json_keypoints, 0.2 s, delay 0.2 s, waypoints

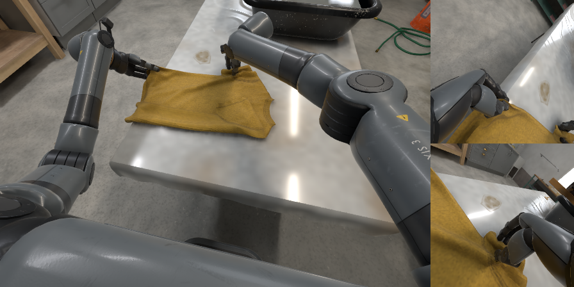R 758 85 742, 0 1 -100, 89 45 1, 20, tips 16 28 123, 25 64 125, 6 64 124, -14 62 121. L 680 361 757, 28 -87 -40, -56 -49 67, 0, tips 16 -37 124, 24 -49 124, 6 -49 125, -13 -47 121. Base. Head 12 57. Camera 118 15 1212, 53 11 -84, 21 -98 0
{"right": {"points": [757.4, 83.5, 861.6, 739.8, 76.1, 741.4, 775.3, 94.0, 741.7], "thumb": [16.4, 27.7, 122.8], "index": [25.0, 63.8, 124.7], "middle": [5.6, 64.0, 124.5], "ring": [-13.9, 62.3, 121.3]}, "left": {"points": [646.0, 465.9, 805.0, 674.2, 356.5, 763.2, 685.4, 366.4, 749.8], "thumb": [15.7, -37.1, 123.6], "index": [23.6, -48.8, 124.4], "middle": [5.6, -48.7, 125.4], "ring": [-12.6, -47.4, 121.4]}, "base": [0.0, 0.0, 0.000], "head": [0.211, 0.995]}

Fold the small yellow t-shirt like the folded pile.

{"right": {"points": [753.8, 81.3, 857.7, 740.6, 76.4, 737.7, 765.0, 88.8, 737.7], "thumb": [16.4, 33.1, 123.2], "index": [23.7, 54.9, 124.8], "middle": [5.6, 56.0, 124.6], "ring": [-12.6, 52.6, 121.4]}, "left": {"points": [646.5, 465.7, 804.8, 674.5, 356.3, 763.2, 685.9, 366.0, 750.0], "thumb": [22.1, -74.7, 102.9], "index": [21.8, -25.5, 112.9], "middle": [5.6, -36.1, 118.2], "ring": [-13.0, -47.8, 121.3]}}
